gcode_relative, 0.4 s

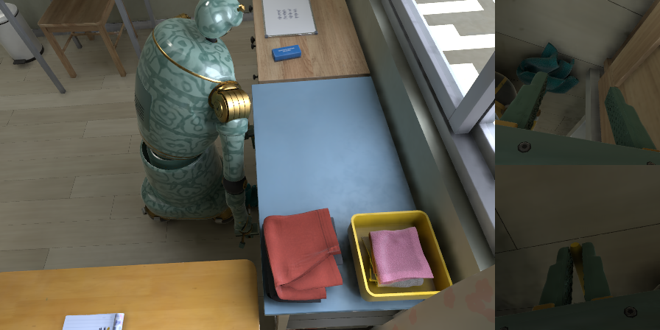R 153 -372 93, 12 4 -99, -90 43 -9, 12. L 356 38 210, -6 -38 -92, 96 -27 4, 60. Base. Camera -56 -975 1695, 20 51 -83, 89 -45 -6

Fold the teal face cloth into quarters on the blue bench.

T1 G91 G1 X5.0 Y6.9 Z-8.0 A-8.7 B4.4 C2.0 S0.0
